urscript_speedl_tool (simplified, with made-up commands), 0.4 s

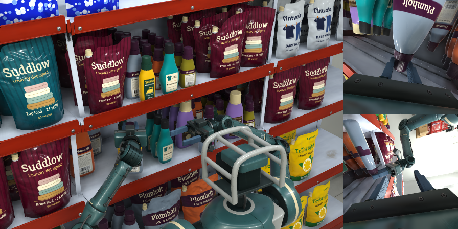R 31 875 1460, -83 0 -56, 56 0 -83, 70. L -152 847 1502, -9 1 100, -100 0 -9, 33. Base. Camera 2121, 0 47 88, 100 0 0

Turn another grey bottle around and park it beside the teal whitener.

right: speedl(in_tool([0.000, 0.000, 0.000, 0.00, 0.00, 0.00]), a=5)
right: rq_move(93)
left: speedl(in_tool([0.002, -0.159, -0.096, 1.25, -0.02, 0.01]), a=5)
left: rq_move(255)
set_base([0.000, 0.000, 0.000])
